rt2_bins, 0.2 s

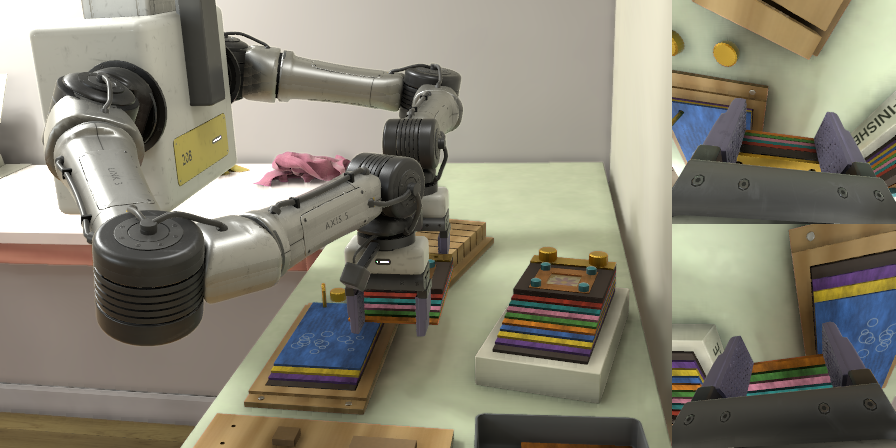R 422 -257 85, 0 -2 -100, -100 0 0, 70. L 421 -31 84, 0 -1 -100, 100 0 0, 70. Base. Camera 610 -1207 524, -24 92 -30, 97 23 -6

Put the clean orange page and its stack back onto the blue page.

0 109 124 129 128 128 128 64 109 124 130 128 128 128 66 128 128 128
